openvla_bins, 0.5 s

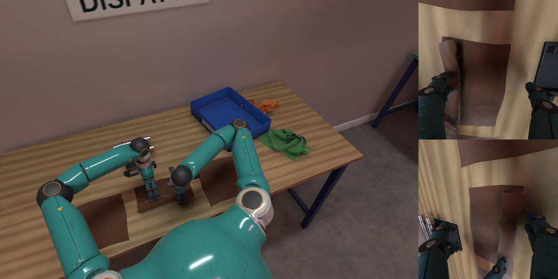R -139 194 1084, -19 30 93, 34 91 -22, 126, tips 0 -76 145, 12 74 146, -12 74 147. L -253 192 1096, -1 70 72, -40 -66 64, 126, tips 0 75 145, 12 -74 147, -12 -74 146. Base. Camera 977, 1 -69 -72

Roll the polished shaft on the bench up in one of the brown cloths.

125 120 131 132 126 130 255 128 128 128 128 128 128 128 128 128 128 128 128 128 128 128 255 128 128 128 128 128 128 128 128 128 128 128 128
